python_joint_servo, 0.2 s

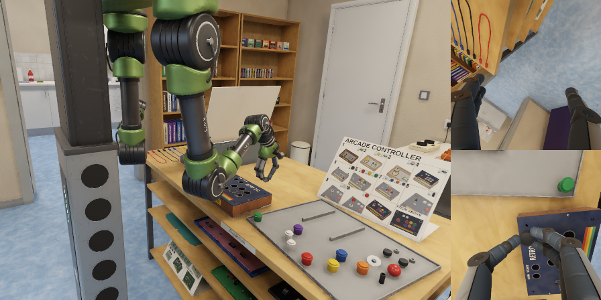R joints -23 7 109 -15 -78 -158, 527 -58 929, 0 0 -100, -100 0 0, 14, tips 0 -16 144, 12 15 146, -12 15 146. L joints 69 -9 126 -30 -114 -46, 166 595 941, 16 53 -83, -85 -36 -39, 126, tips 0 75 145, 12 -74 147, -12 -74 147. Torso joints 665. Base. Camera -236 -837 1366, 55 78 -29, 82 -57 4
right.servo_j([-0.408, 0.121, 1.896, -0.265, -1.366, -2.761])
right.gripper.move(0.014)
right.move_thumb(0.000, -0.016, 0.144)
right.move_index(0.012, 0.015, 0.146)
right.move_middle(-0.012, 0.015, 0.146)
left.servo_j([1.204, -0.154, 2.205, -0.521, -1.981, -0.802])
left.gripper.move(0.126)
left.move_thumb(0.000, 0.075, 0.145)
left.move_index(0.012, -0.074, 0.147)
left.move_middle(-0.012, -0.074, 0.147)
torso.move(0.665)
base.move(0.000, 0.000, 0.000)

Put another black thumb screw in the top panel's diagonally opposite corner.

right.servo_j([-0.410, 0.109, 1.864, -0.269, -1.323, -2.748])
right.gripper.move(0.000)
right.move_thumb(0.000, -0.006, 0.141)
right.move_index(0.012, 0.007, 0.143)
right.move_middle(-0.012, 0.005, 0.142)
